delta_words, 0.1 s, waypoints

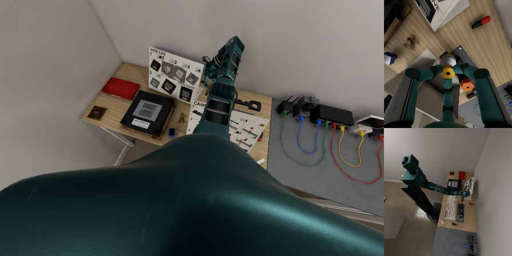R 112 593 541, 0 100 1, 100 0 3, 23, tips 0 -21 152, 18 10 152, -16 9 152. Base. Camera 1691, 0 91 41, 100 0 0

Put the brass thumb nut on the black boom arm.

R down 7 tipaway 0 close 15t500508497i490493495m510494495 B500500500
